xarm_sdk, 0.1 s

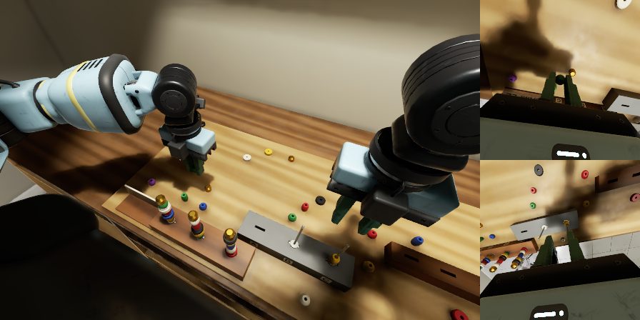R 404 -51 978, 0 1 -100, -1 -100 -1, 28. L 448 283 878, 1 1 -100, 0 -100 -1, 18. Base. Camera 199 35 1269, 61 30 -74, 45 -90 0
right.set_servo_cartesian([403.7, -50.7, 977.6, -179.6, 0.1, -0.3])
right.set_gripper_position(213)
left.set_servo_cartesian([447.6, 283.3, 878.2, -179.7, -0.3, 0.0])
left.set_gripper_position(136)
base.move(0.0, 0.0, 0.0)

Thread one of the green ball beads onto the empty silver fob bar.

right.set_servo_cartesian([415.7, -103.9, 981.6, -179.8, 0.2, -0.3])
left.set_servo_cartesian([437.2, 232.3, 897.2, -179.8, -0.3, 0.0])
left.set_gripper_position(99)
base.move(0.2, 0.0, 0.0)
